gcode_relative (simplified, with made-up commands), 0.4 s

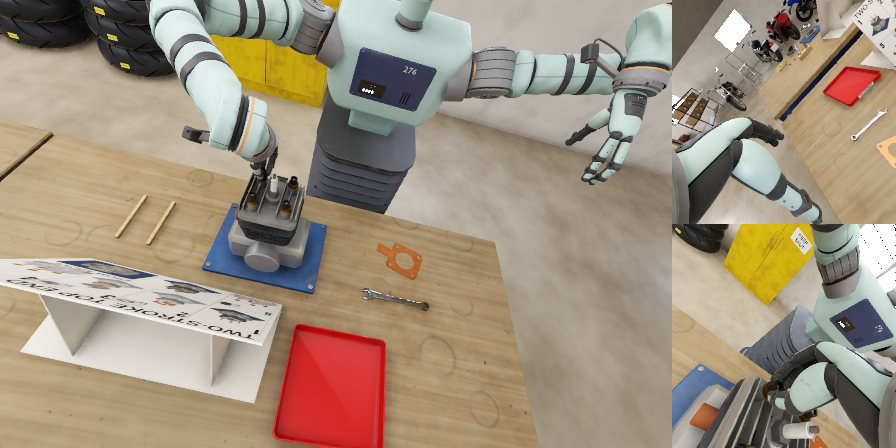R 450 -223 226, 1 1 -100, -98 20 -1, 6, tips 13 29 104, 21 49 105, 5 45 105. L 391 329 397, 0 0 -100, -100 0 0, 81, tips 13 10 103, 18 -89 104, 3 -90 105. Base. Camera 868 -106 665, -60 8 -79, -14 97 20

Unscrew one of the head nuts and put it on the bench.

T1 G91 G1 X-0.7 Y0.0 Z1.2 A-0.4 B-1.7 C47.9 S0.0
